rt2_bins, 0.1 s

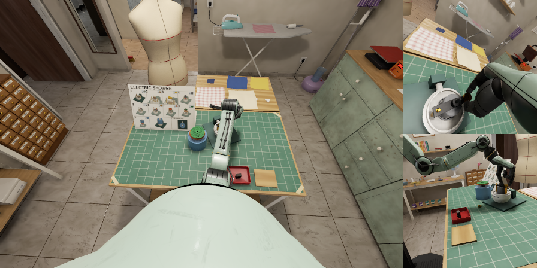R 747 -146 1004, 0 0 -100, 88 -48 0, 11, tips 14 36 148, 22 76 151, 8 54 76, -14 52 68. Camera 102 3 1750, 58 3 -81, 5 -100 0

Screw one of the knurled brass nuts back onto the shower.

0 128 128 130 128 128 129 228 128 126 128 128 130 128 128 128 128 128 128 128
